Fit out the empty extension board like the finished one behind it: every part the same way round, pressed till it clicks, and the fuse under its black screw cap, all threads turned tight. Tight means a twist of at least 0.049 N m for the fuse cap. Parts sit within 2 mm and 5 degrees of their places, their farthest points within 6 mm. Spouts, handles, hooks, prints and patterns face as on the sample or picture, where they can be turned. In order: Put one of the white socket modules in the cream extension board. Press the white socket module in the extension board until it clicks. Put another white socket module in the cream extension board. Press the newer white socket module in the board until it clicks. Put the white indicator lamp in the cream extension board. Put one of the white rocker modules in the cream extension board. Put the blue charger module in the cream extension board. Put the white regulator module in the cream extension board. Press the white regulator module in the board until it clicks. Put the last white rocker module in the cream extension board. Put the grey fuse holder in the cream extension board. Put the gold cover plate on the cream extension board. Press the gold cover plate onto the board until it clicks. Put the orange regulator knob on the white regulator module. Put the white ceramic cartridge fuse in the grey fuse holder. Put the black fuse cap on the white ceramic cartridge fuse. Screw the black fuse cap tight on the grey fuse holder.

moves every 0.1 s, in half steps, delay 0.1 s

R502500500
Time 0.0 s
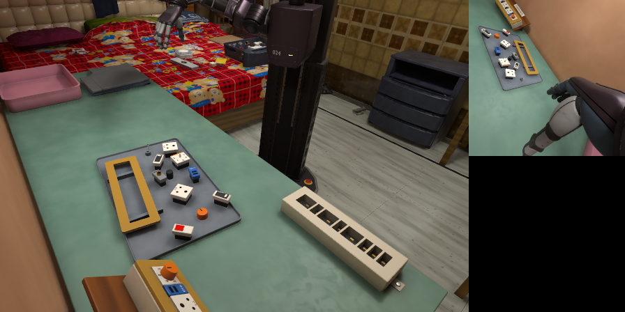C535 R451571511500600500452500412080t513490603i518589604m503590605r489590602l476588586e453539597

B502502501
B508505503
B515511506
B523517508
B530522511
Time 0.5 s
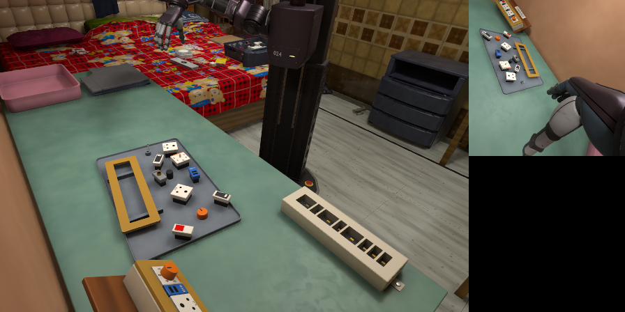C535 R452571505500600500453500412080t513490603i518589604m503590605r489590602l476588586e453539592

R504500493 B537527514
B542531516
B546534517
B549537519
B552539520
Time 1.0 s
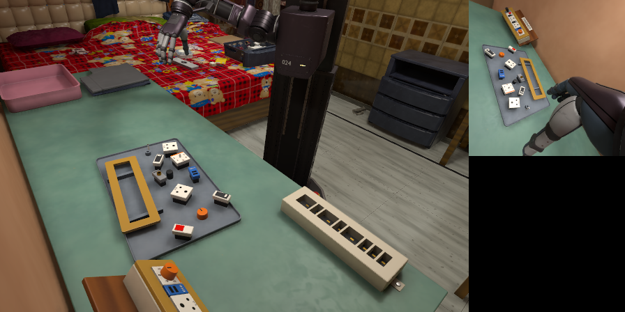C535 R461571470500600500458500409080t513490603i518589604m503590605r489590602l476588586e456539561

B555541521
B556541521
B555541521
B553539520
B551538519
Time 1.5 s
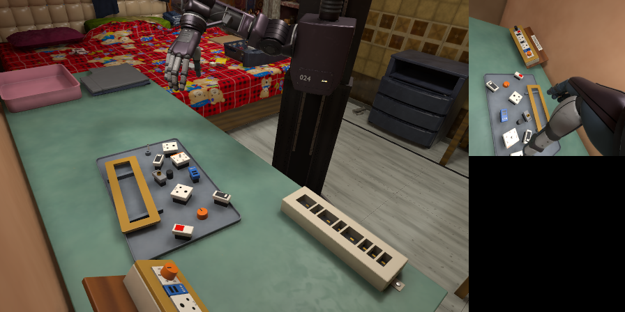C535 R476571425500600500465500406080t513490603i518589604m503590605r489590602l476588586e464539515

B547535518
B542531516
B537527514
B531523512
B524518509
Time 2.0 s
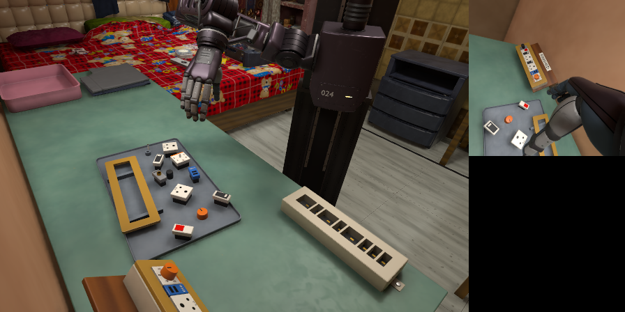C535 R490571391500600500471500404080t513490603i518589604m503590605r489590602l476588586e473539479

B517512506
B510507503
hold
hold
hold
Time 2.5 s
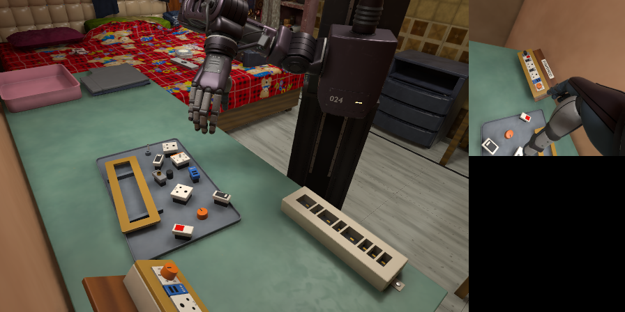C535 R494571382500600500473500404080t513490603i518589604m503590605r489590602l476588586e477539467

hold
hold
hold
Rr500495501l500499500
Ri501500500m501500500r500472498l501485506
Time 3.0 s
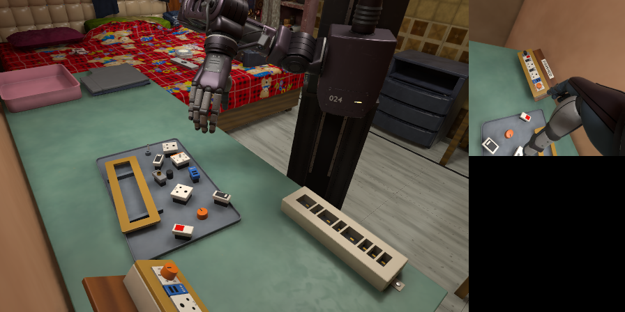C535 R494571382500600500473500404080t513490603i518589604m503590605r489590602l476588586e477539467

Ri502500500m502500500r501448478l504459500
Rr502454460l506448478
Rr501476459l504464462
Rr501494478
Rl500500485
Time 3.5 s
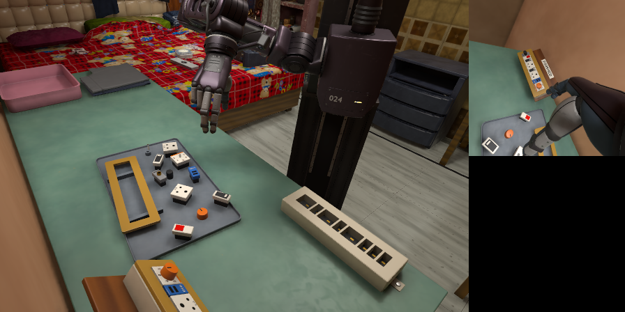C535 R494571382500600500473500404080t513490603i520589604m505590605r491534562l482532561e477539467

Rr500500496l501500495
R495504503500502500500t500505501i500492501m500495500l501500496
R480512508500506500500
R455528518500516500500t500505501m500495500r500500499
R423548530500526500500t500505500m500495500
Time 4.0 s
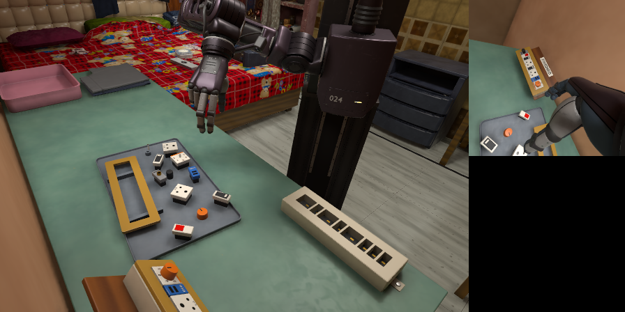C535 R491573383500600500470500405077t513494604i520581605m505585605r492534556l482533550e476540468

R398566544500536500500t500509501i500496500r500500499
R387578556500542500500t500502500i500499500
R390584567500546502500i500501500
R404588579502548502500
R420588590502548502500
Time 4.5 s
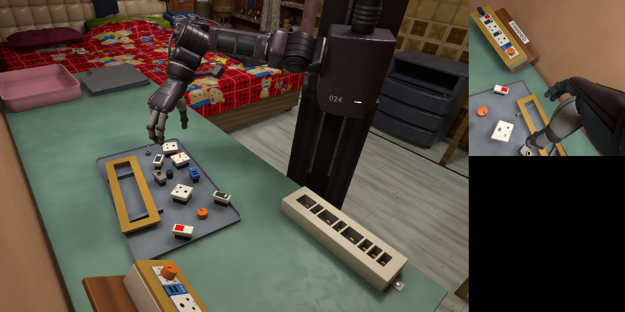C535 R466591396501600499440500420069t513499605i520580605m505581605r492534555l482533550e473557480

R438588603500546500500e520566583
R458586613500546500500e530542593
R475584628502548502500e539516599
R491582631502546502500e545492600
R502576628502542500500e547486589
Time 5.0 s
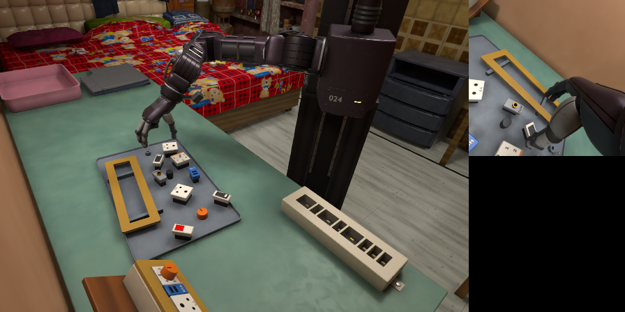C535 R453611421501600499415500447070t513498605i520581605m505581605r492534555l482533550e479571501

R506562608502534500500
R507546577502524500500
R506528545500514500500
hold
hold
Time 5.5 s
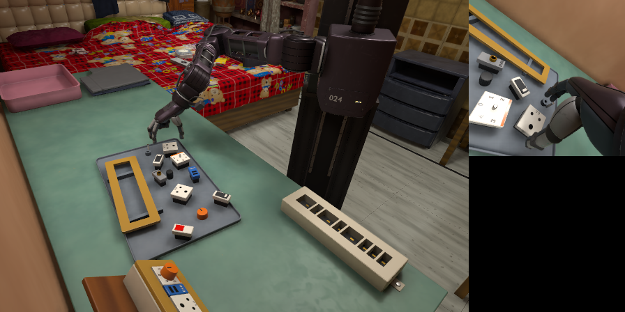C535 R454625445500600499404499472070t513498605i520581605m505581605r492534555l482533550e489569518

hold
hold
hold
R502498498
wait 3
R502512498t500505500i500495500m500495500
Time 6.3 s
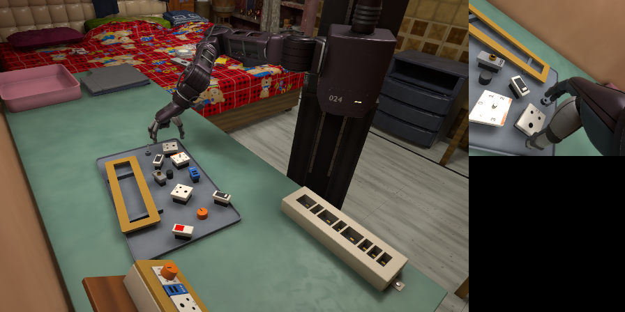C535 R454625445500600499404500472070t513498605i520581605m505581605r492534555l482533550e489570518

R502526498
R502532498t500505500i500495500m500495500
R502530498t500504500i500495500m500495500
R502524498t500505500i500495500m500495500
R502516500i500495500m500495500
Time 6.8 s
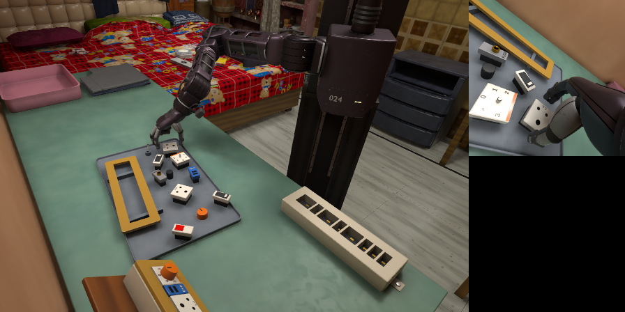C535 R454632445500600499404500472056t513505605i520573605m505574605r492534555l482533550e489570517

R502508500t500504500i500495500m500495500
Rt500504500i500495500m500495500
Rt500504500i500495500m500495500
Rt500504500i500495500m500495500
Rt500504500i500495500m500495500
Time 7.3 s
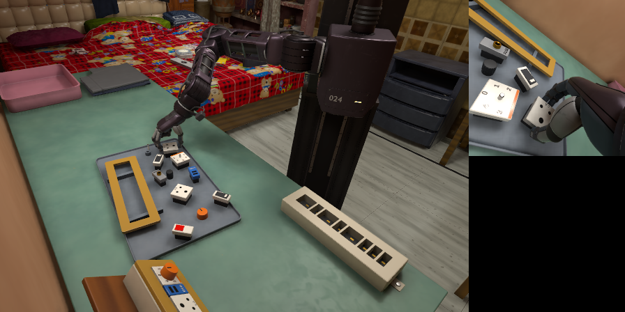C535 R454633445500600499404500472043t513510605i520566605m505566605r492534555l482533550e488570517

Rt500501500i500499500m500499500
Rt500508499i500498499m500498499l500500499
Rt501515498i500495499m500495498r500500497l500500498
Rt501518497i499492499m500493498
Rm500492498l501500498
Rt501517497i499490499m500491498r500500498l501500498
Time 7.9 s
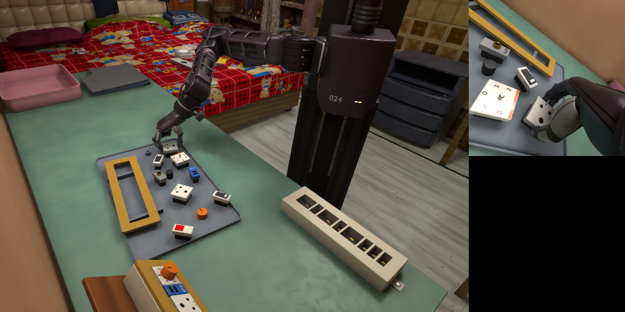C535 R454633445500600499404500472041t513512604i520565605m505565605r492534554l482533549e488570517

R500490498r500500498
R500474498r500500498l500500498
R502458498
R502448498r500500498l500500498
R502456498
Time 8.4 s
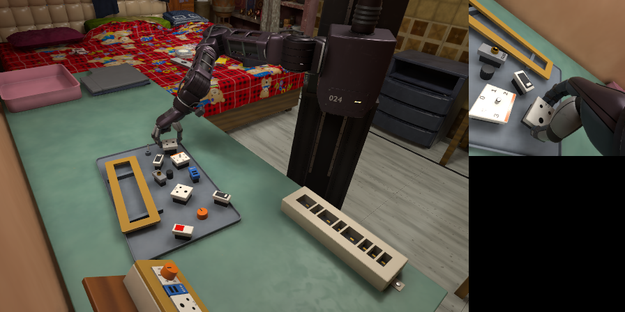C535 R454630445500600499404500472040t513512604i520565606m505565605r492533551l482533546e489569518

hold
Rr500501499l500501499
hold
hold
R505490487500492500500
R511482472500482500500r500501499l500501499
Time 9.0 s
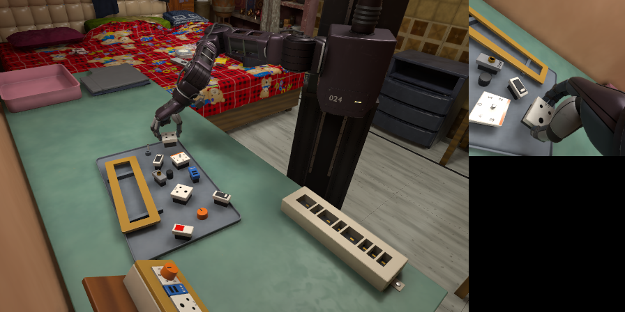C535 R454623445500600499404500472040t513512604i520564606m505565605r492534548l482534544e490568519

R520478447500466500500
R528480424500452500500
R536488406500440500500
R540494398500434500500r499501499
R542498399500430500500
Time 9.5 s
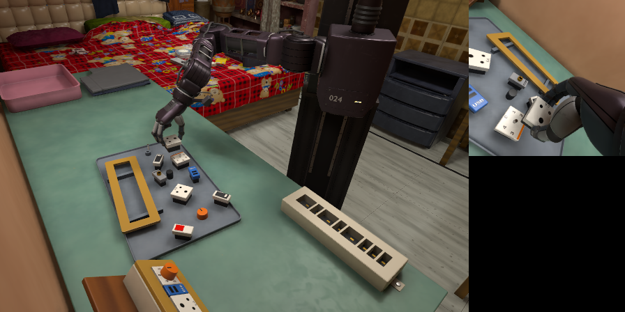C535 R458619434500600499415500447040t513512604i520564606m505565605r492535547l482535543e485567512

R543500401500430500500
R547500404498430500500
R550498407498428500500
R553498414498430500500
R556498416500430500500
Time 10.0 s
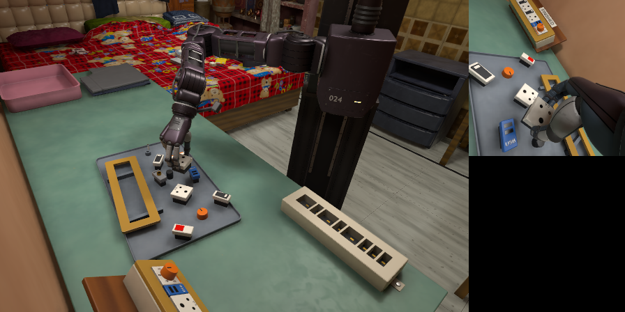C535 R470619406501600500466500406040t513512604i520564606m505565605r491536547l482535543e477565495

R561500424500428500500
R564500428500428500500
R568500436498428500500e490496418
R571498440498430500500e495496415
R576498447500430500500e501498414
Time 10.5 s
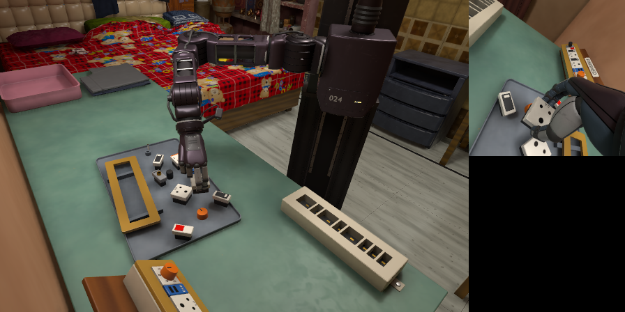C535 R485619387501600501528500404040t513512604i520564606m505565605r491536547l482535543e473565474

R580498455500428500500e505502413
R585498462500428500500
R590498467498428500500
R592500474500430500500
R597500479500428500500
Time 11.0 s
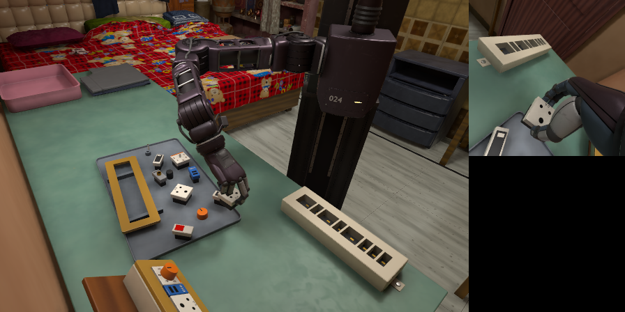C535 R505619376501600501578500438040t513512604i520564606m505565605r491536547l482535543e475565452

R600500484500428500500e532504415
R603498489500430498500
R606496493500430500500
R608498496500430500500e555502412
R611500501500430500500e563488412
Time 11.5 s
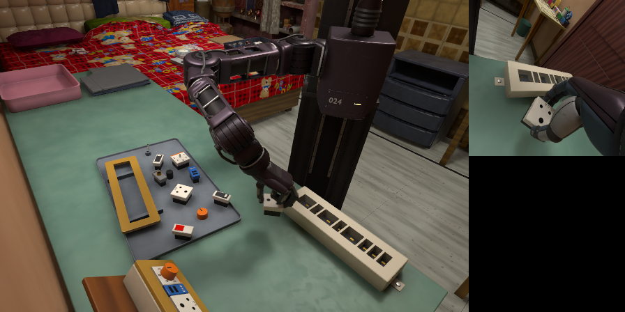C535 R530619372500600502600500495040t513512604i520564606m505565605r491536547l482535543e484567431

R612500503500430500500e571472412
R605504506500436500500
R595508505500442500500
R570514506500458500500
R544514504500474500500
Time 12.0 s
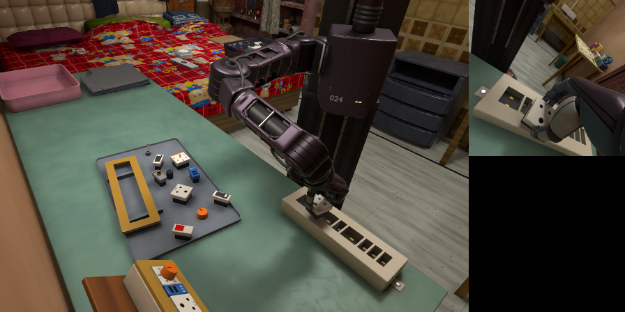C535 R555620372499600502588500547040t513512604i520564606m505565605r491536547l482535543e501565410

R520508502498488500500
R508502502e517456489
hold
R502498500500500500500
hold
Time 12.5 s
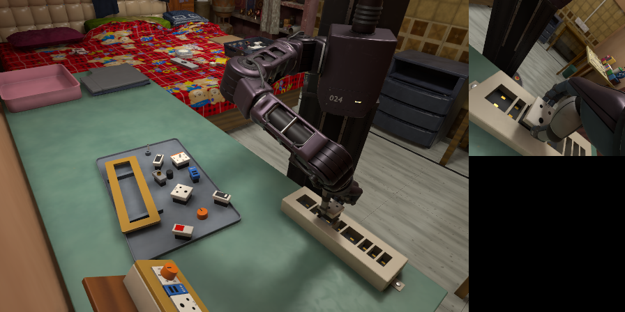C535 R562622373499600501579500561040t513512604i520564606m505565605r491536547l482535543e508561406

hold
R502502500
R504504501
R504508501500498500500
R504510501
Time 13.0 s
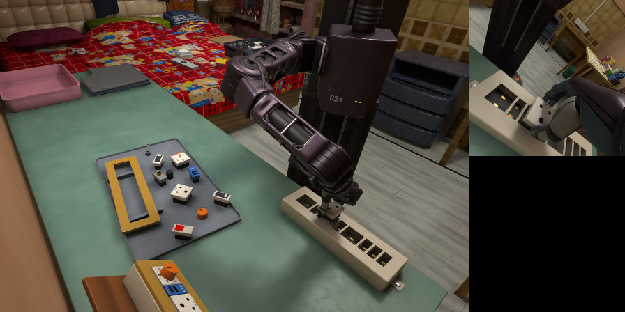C535 R563623373500600502579499562040t513512604i520564606m505565605r491536547l482535543e508561405

R502510500
R502510500
R502510502
R502508502
R502508500
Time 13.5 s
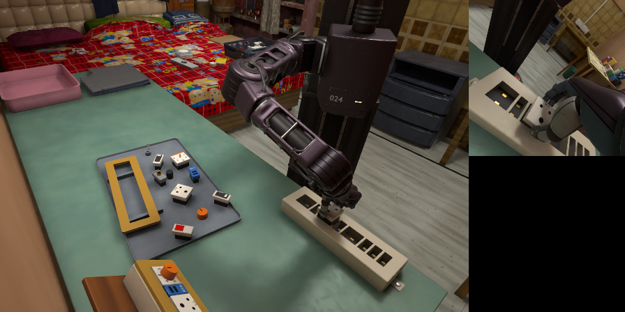C535 R563625373500600502578499562040t513512604i520565606m505565605r491536547l482535543e508563405

hold
hold
hold
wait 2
R503498503
hold
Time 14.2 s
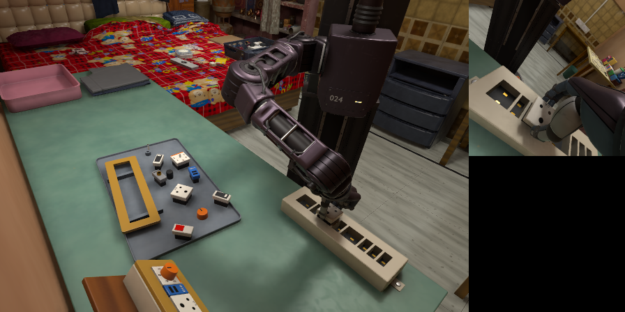C535 R563626373500600502578499562040t513512604i520565606m505565605r491536547l482535543e508564405

hold
hold
R502506500
R502512500
R503516503
R503514503
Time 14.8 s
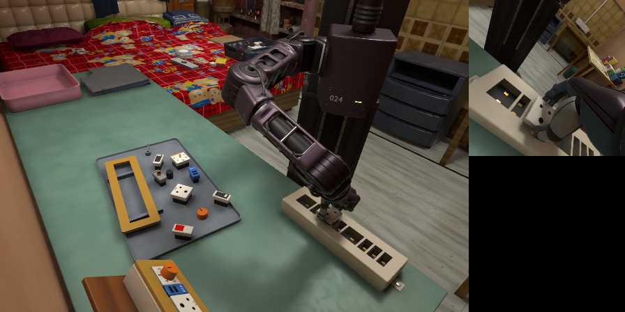C535 R563628373500600502578499562040t513512604i520565606m505565605r491536547l482535543e508565405

hold
R502502500
R502502500
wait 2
R502500500t500509499i500495499m500496499
R502496500t501500500i500499500m500499500
R502484500t500498500i500502500m500502500
R500472500t500496500i500504500m500504500
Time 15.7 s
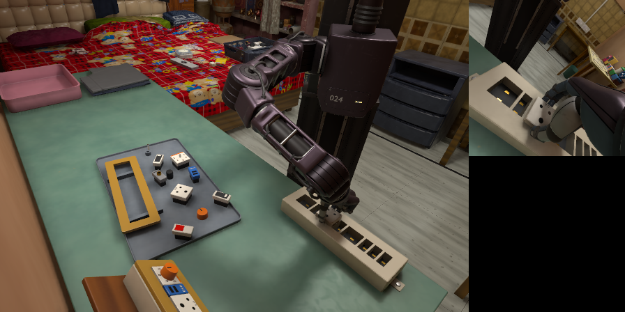C535 R563629373500600502578499562041t513511604i520565605m505565605r491536547l482535543e509566405

R490478491498500500500t499494500i500508500m500508500r500500501l500500501
R479490483t499496500m500506500r501497503l501498503e498492500
R472500477498500500500t499498500i500504500r500498505l500499503e502498498
R472504477r500499503l501498503
R483510486t500501500r500500502l500499504
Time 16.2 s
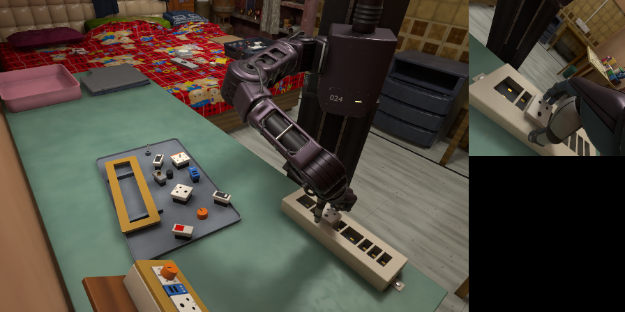C535 R560625371500600501578499562054t513505604i520573606m506572605r492534549l482534545e508564405

R493512494r500500502
R502514500e505490497
R502520502i500499500r500500502l501500501e505492495
R502524500r500500502l501500501e505500497
R502530500
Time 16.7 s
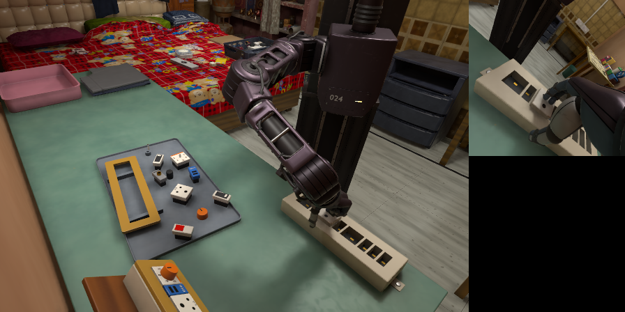C535 R557627368501600501578498562054t513506604i520573605m506573605r492534553l482532549e509563405

R500530500r500500502
R500526500497500505500
R500508500m499502502
R500490500
R500488500
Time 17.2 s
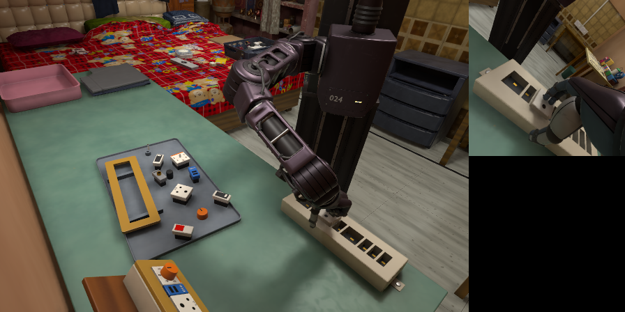C535 R557627368502600502578497563053t513506604i520572605m505572604r492533556l482532550e509564405

R502490500
Rm500499499
Rm501499499
hold
R495496505500502500500t500492500i500508500m500508500
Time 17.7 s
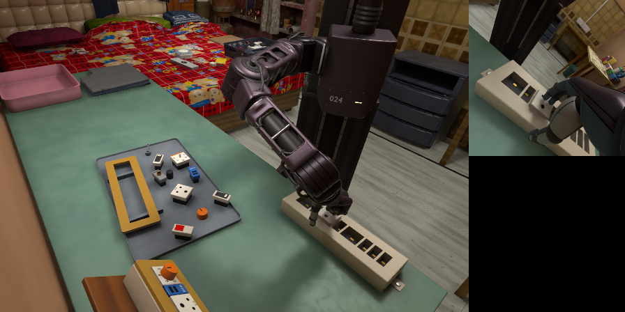C535 R556626368500600500578500562054t513506604i520573605m505573605r492533556l482532550e509562405

R482488508500508500500m500508500
R453484516500516500500e458484529
R420484525500526500500e435480553
R394488533500536500500e417486575
R378494540500542500500e414492589
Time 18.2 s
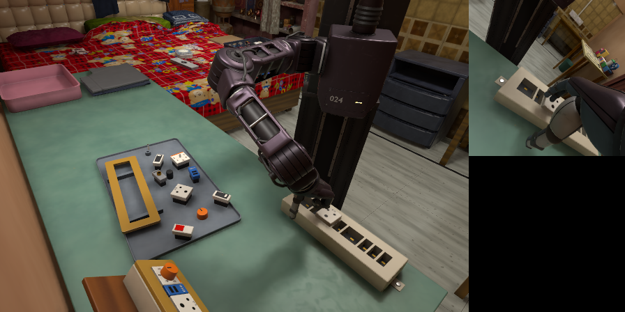C535 R547623371500600500584500554069t513498604i520580606m505580605r492533556l482532550e500559411

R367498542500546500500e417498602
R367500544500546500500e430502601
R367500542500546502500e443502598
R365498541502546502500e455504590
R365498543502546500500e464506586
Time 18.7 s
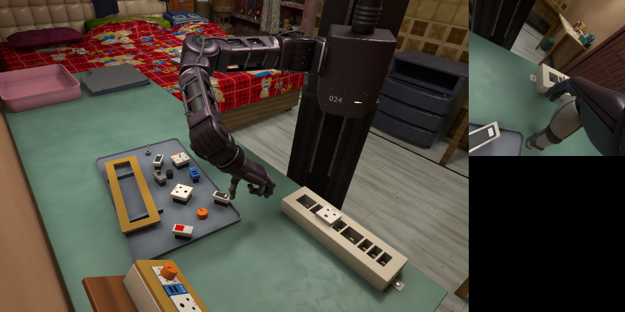C535 R514623381501600499598500518070t513498604i520580606m505580605r492533556l482532550e481558435

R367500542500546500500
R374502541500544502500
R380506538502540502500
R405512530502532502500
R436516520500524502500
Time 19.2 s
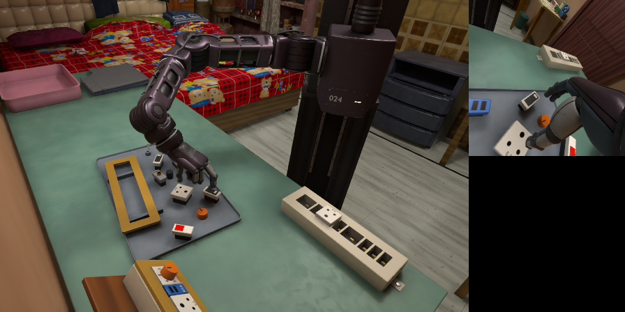C535 R478623392501600500597499476070t513498604i520580606m505580605r492533556l482532550e474561454

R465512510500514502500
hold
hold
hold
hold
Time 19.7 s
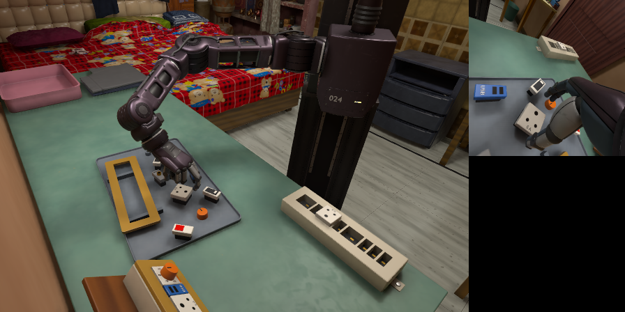C535 R471625394500600500595500468070t513498604i520580606m505580605r492533556l482532550e474563456

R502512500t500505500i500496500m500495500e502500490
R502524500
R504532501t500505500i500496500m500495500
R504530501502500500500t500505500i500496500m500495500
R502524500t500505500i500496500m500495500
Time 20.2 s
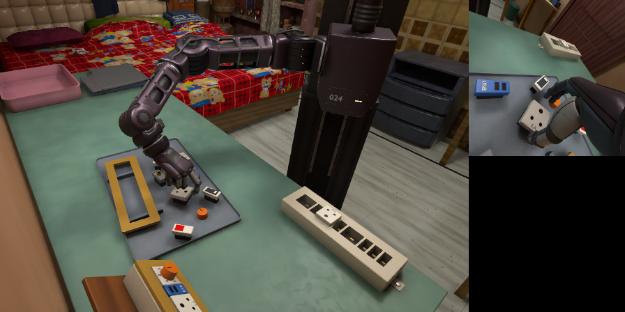C535 R471630394500600500595500468060t513503604i520576606m505575605r492533556l482532550e474564455

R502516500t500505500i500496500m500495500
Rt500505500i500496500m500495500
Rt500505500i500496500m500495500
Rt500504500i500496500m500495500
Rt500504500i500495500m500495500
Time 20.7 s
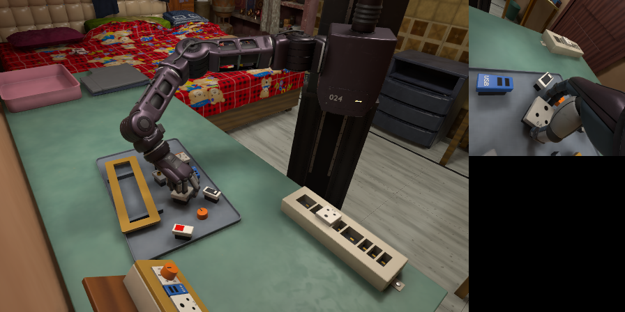C535 R471633394500600501595500468045t513511604i520570605m505567605r492533556l482532550e474566453

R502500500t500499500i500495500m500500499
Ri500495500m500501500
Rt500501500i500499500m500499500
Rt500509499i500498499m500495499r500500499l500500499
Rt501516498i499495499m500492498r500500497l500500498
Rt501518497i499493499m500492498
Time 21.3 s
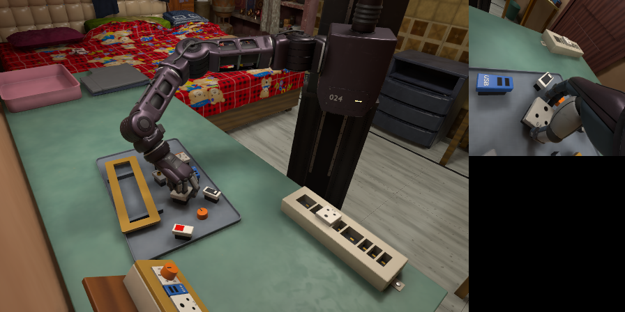C535 R471633394500600501595501468042t513510604i520565605m505565605r492533556l482533550e474566453

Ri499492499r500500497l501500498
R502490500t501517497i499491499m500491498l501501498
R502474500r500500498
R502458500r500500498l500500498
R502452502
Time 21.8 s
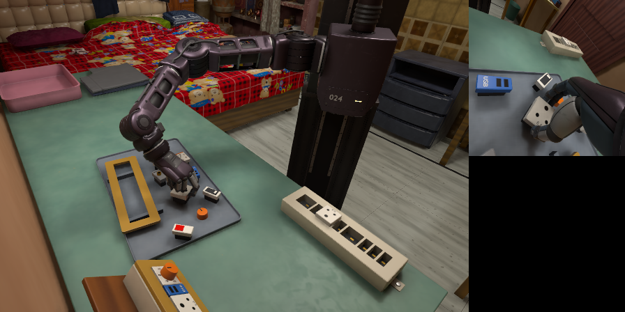C535 R471631393500600501595500468040t513512604i520565605m505565605r492533552l483533547e474565454

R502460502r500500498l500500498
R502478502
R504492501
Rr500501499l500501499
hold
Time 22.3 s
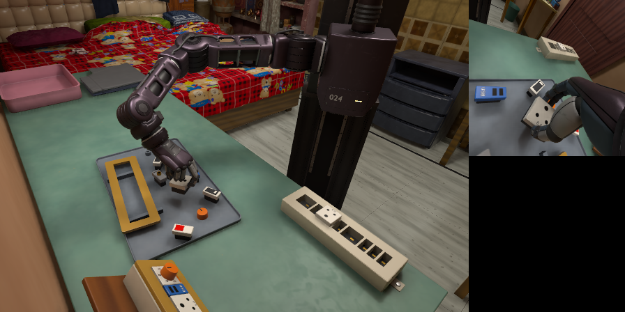C535 R471624394500600501595501468040t513512604i520565605m505565605r492533549l482533544e474562456

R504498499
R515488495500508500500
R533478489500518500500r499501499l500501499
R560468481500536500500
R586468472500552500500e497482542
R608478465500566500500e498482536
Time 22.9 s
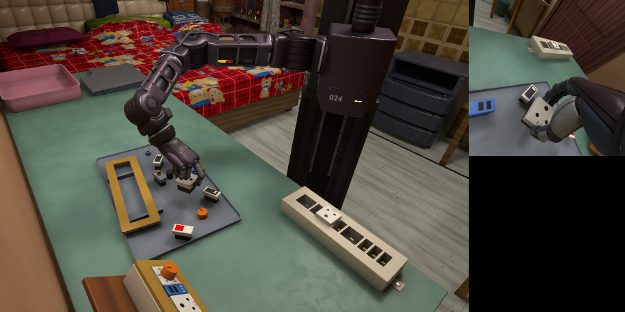C535 R477621392500600501590501456040t513512604i520565605m505565605r491535548l482535543e473561460

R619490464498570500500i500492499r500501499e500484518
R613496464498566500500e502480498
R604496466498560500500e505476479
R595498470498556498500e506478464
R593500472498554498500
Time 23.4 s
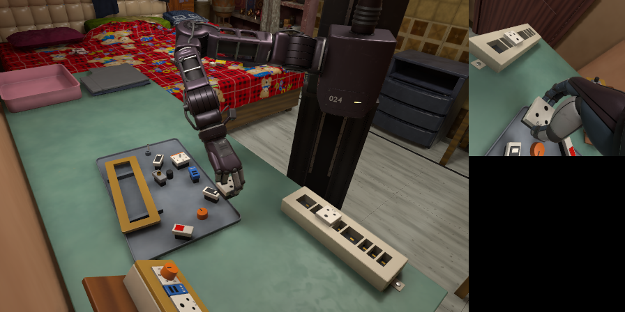C535 R504618383499600501553502415040t513512604i520565605m506565605r491536547l482535543e474556462

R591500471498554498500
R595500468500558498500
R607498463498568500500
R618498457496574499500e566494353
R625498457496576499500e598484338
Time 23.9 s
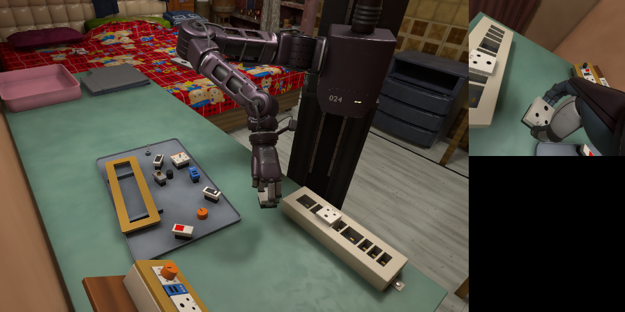C535 R528618375500600502507502400040t513512604i520565605m506565605r491536547l482535543e479552442

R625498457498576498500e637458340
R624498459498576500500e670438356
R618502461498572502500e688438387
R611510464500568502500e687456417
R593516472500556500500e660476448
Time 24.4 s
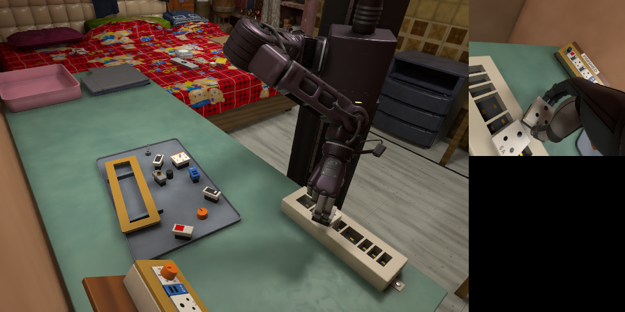C535 R558618364501600499445500416040t513512604i520565605m506565605r491536547l482535543e514542405

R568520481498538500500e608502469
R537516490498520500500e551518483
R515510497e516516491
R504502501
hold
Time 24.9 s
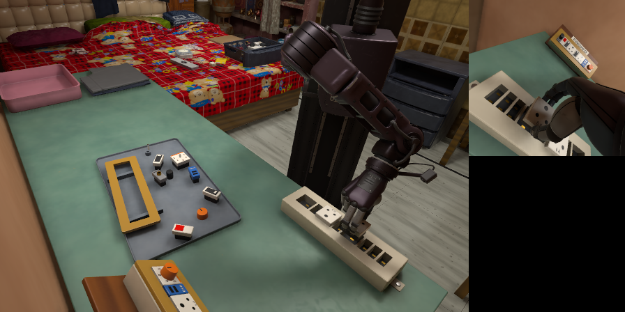C535 R573622360500600499423500437040t513512604i520565605m506565605r491536547l482535543e538542397

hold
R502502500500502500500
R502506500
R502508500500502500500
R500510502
